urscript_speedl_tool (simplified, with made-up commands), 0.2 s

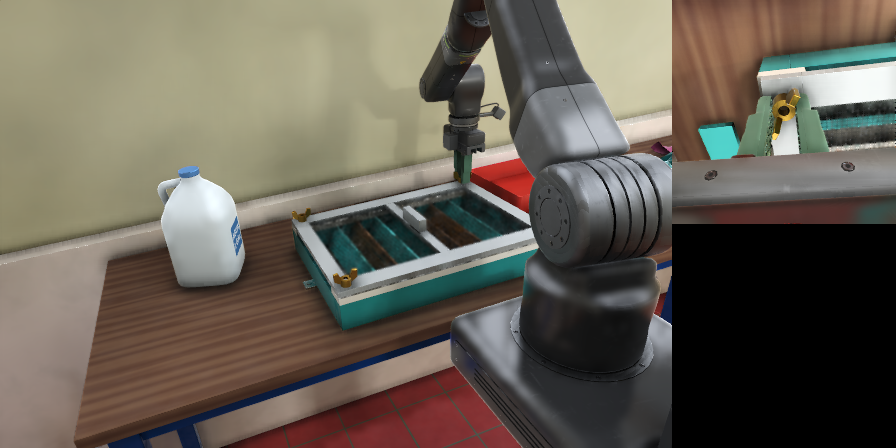R 270 439 1070, 0 100 0, 30 0 -95, 18. Base. Camera 533, -4 45 89, 100 9 0

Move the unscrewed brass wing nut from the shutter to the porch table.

speedl(in_tool([0.000, 0.000, -0.005, 0.00, 0.00, -2.00]), a=5)
rq_move(254)
set_base([0.000, 0.000, 0.00])
